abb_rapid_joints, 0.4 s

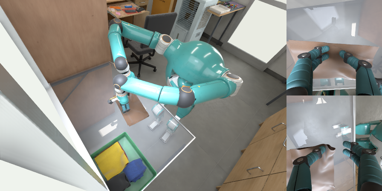R joints 113 82 -85 121 117 -83 -107, 370 -212 871, -32 11 -94, -91 23 34, 44, tips 0 -31 146, 12 30 147, -12 30 147. L joints 126 14 -88 55 -72 85 -37, 515 -131 859, -7 1 -100, -24 -97 1, 25, tips 0 22 145, 12 -20 147, -12 -21 146. Torso joints 382. Base. Camera 814 228 1574, -50 -38 -78, -71 69 12
T_ROB_R: MoveAbsJ [112.6,82.3,-85.1,120.6,117.0,-82.6,-106.6], vmax, fine, tool0;
T_ROB_R: g_MoveTo 43.9;
T_ROB_R: Set_thumb [0.0,-30.9,145.8];
T_ROB_R: Set_index [11.5,30.0,146.6];
T_ROB_R: Set_middle [-11.5,30.3,146.7];
T_ROB_L: MoveAbsJ [126.2,13.6,-87.6,55.4,-72.5,85.1,-36.7], vmax, fine, tool0;
T_ROB_L: g_MoveTo 25.2;
T_ROB_L: Set_thumb [0.0,21.6,145.3];
T_ROB_L: Set_index [11.5,-20.4,146.8];
T_ROB_L: Set_middle [-11.5,-21.1,146.3];
Set_torso [381.8];
Set_base [0.0,0.0,0.0];

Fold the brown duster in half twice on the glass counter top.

T_ROB_R: MoveAbsJ [112.3,81.6,-84.9,118.2,117.0,-83.4,-108.1], vmax, fine, tool0;
T_ROB_R: g_MoveTo 42.0;
T_ROB_R: Set_thumb [0.0,-29.6,145.7];
T_ROB_R: Set_index [11.5,30.4,146.5];
T_ROB_R: Set_middle [-11.5,31.2,146.6];
T_ROB_L: MoveAbsJ [125.7,13.5,-87.7,55.2,-72.4,84.9,-37.0], vmax, fine, tool0;
T_ROB_L: g_MoveTo 28.6;
T_ROB_L: Set_index [11.5,-27.1,148.8];
T_ROB_L: Set_middle [-11.5,-21.8,146.7];
Set_base [0.0,0.1,0.0];
